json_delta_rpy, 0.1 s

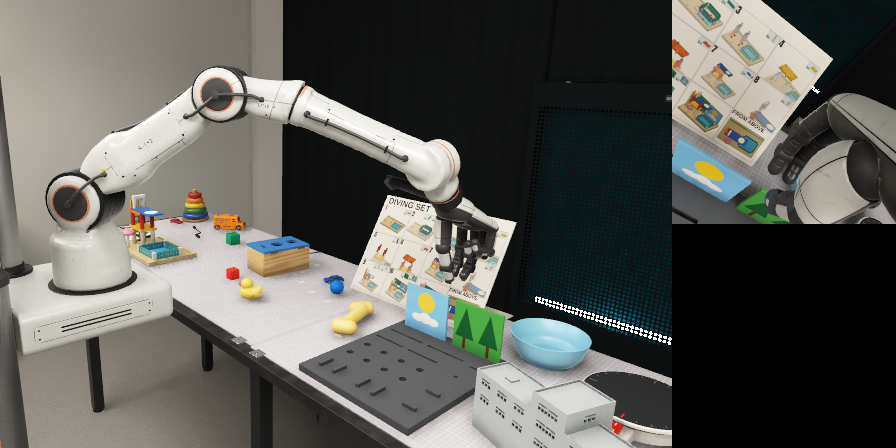R 664 -479 192, 4 1 -100, 100 0 4, 15, tips 21 48 176, 33 85 178, 9 85 178, -14 57 94, -31 56 85. Base. Camera -312 -1126 587, 67 70 -25, 73 -68 3

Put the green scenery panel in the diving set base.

{"arm": {"position": {"x": 3.9, "y": -21.5, "z": -3.9}, "rotation": {"roll": -0.4, "pitch": 0.2, "yaw": -0.3}}}
